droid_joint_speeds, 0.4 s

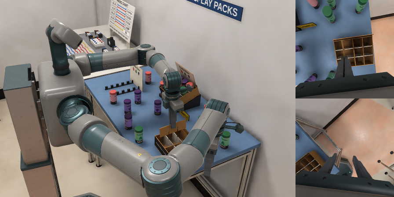R joints 107 70 -98 110 -82 95 -100, 523 -440 197, 0 0 -100, -63 -77 0, 66. L joints 90 6 -87 100 -93 94 -80, 528 -83 139, 6 2 -100, 11 -99 -1, 2. Torso joints 681. Base. Camera 24 -1156 1025, 28 80 -53, 94 -33 0

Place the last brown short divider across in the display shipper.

[0.00, 0.00, 0.00, 0.00, 0.00, 0.00, 0.00, 0.49, -0.03, -0.01, -0.02, -0.01, -0.03, -0.02, 0.00, 1.00, 0.000, 0.000, 0.000, 0.000]
